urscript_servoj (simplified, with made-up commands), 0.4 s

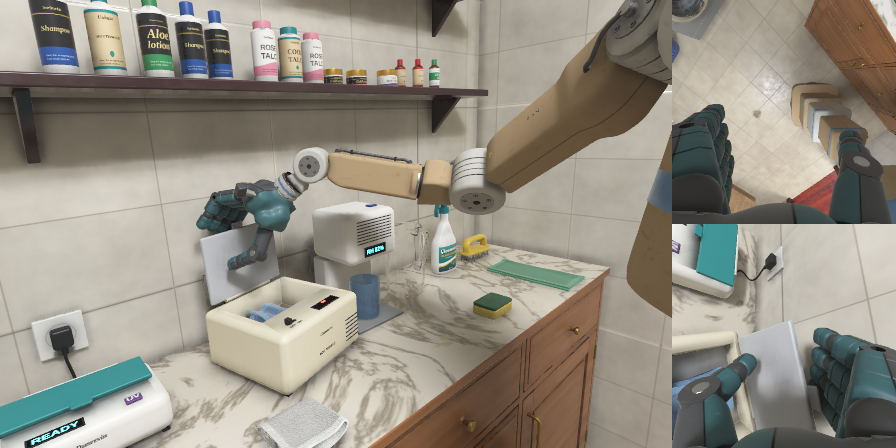R joints 23 48 74 47 -50 30, 712 -559 1109, 78 -6 -62, 49 -55 68, 80, tips 0 -54 180, 43 51 184, 14 51 184, -14 51 184, -43 51 184. L joints 19 110 140 -64 87 -39, 284 335 1287, 0 0 -100, 0 -100 0, 156, tips 0 97 180, 43 -93 183, 14 -93 183, -14 -93 183, -43 -93 183. Torso joints 688. Camera 378 278 1339, 10 -97 -23, -99 -9 -5
right: servoj([0.4064, 0.8396, 1.2983, 0.8161, -0.8643, 0.5172])
right: rq_move(125)
right: set_thumb([0.000, -0.054, 0.180])
right: set_index([0.043, 0.051, 0.184])
right: set_middle([0.014, 0.051, 0.184])
right: set_ring([-0.014, 0.051, 0.184])
right: set_little([-0.043, 0.051, 0.184])
left: servoj([0.3231, 1.9159, 2.4376, -1.1093, 1.5122, -0.6766])
left: rq_move(0)
left: set_thumb([0.000, 0.097, 0.180])
left: set_index([0.043, -0.093, 0.183])
left: set_middle([0.014, -0.093, 0.183])
left: set_ring([-0.014, -0.093, 0.183])
left: set_little([-0.043, -0.093, 0.183])
set_torso([0.688])

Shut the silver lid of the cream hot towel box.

right: servoj([0.2327, 0.9029, 1.5903, 0.7599, -0.9036, 0.7980])
right: rq_move(123)
right: set_thumb([0.000, -0.055, 0.180])
right: set_index([0.043, 0.051, 0.183])
right: set_middle([0.014, 0.052, 0.183])
right: set_little([-0.043, 0.051, 0.183])
left: servoj([0.3280, 1.9073, 2.4386, -1.1117, 1.5210, -0.6712])
